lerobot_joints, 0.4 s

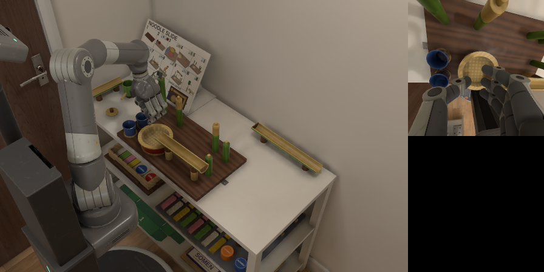R joints -61 20 -32 106 -19 72 95, 479 230 161, 1 -19 -98, 7 -98 19, 19, tips 0 -22 176, 30 20 178, 0 21 178, -30 20 178. Torso joints 640. Base. Camera -287 -853 1371, 49 50 -71, 71 -70 0
{"j1.pos": -60.7, "j2.pos": 20.5, "j3.pos": -31.9, "j4.pos": 106.4, "j5.pos": -18.7, "j6.pos": 72.1, "j7.pos": 95.2, "grip.pos": 13, "thumb_x.pos": 0.0, "thumb_y.pos": -22.3, "thumb_z.pos": 175.6, "index_x.pos": 30.3, "index_y.pos": 20.4, "index_z.pos": 177.9, "middle_x.pos": 0.0, "middle_y.pos": 20.5, "middle_z.pos": 177.8, "ring_x.pos": -30.3, "ring_y.pos": 20.2, "ring_z.pos": 178.0, "t1.pos": 640.0, "forward.pos": 0.0, "left.pos": 0.0, "turn_left.pos": 0.0}

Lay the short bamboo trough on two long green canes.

{"j1.pos": -61.5, "j2.pos": 21.8, "j3.pos": -28.1, "j4.pos": 104.7, "j5.pos": -20.6, "j6.pos": 69.4, "j7.pos": 86.1, "grip.pos": 13, "thumb_x.pos": 0.0, "thumb_y.pos": -22.7, "thumb_z.pos": 175.8, "index_x.pos": 30.3, "index_y.pos": 20.9, "index_z.pos": 177.8, "middle_x.pos": 0.0, "middle_y.pos": 20.9, "middle_z.pos": 177.7, "ring_x.pos": -30.3, "ring_y.pos": 20.5, "ring_z.pos": 178.3, "t1.pos": 640.0, "forward.pos": 0.1, "left.pos": 0.0, "turn_left.pos": 0.0}
